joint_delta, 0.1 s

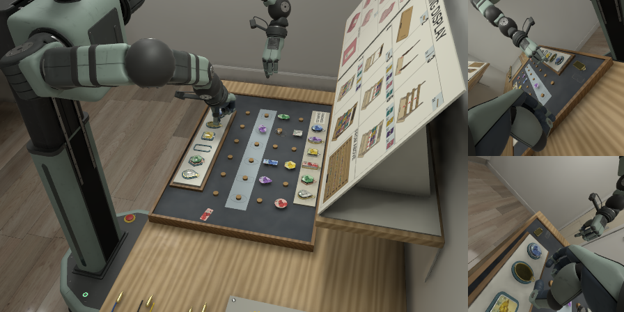R joints 106 10 56 109 20 5 -74, 386 91 56, 0 1 -100, 16 99 1, 16, tips 14 19 91, 14 60 92, 6 36 62, -8 34 55. L joints 124 51 23 87 21 -51 -128, 476 315 84, 0 0 -100, -2 100 0, 0, tips 18 -37 68, 15 -40 104, 5 -37 63, -8 -34 56. Torso joints 763. Base. Camera 705 -895 805, -21 73 -65, 97 26 -3

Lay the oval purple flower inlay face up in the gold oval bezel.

R489481526464561576639499t500499500i500500500m500500500r500500499 Lt500500500i500500500m500500500r500500500 B500500500
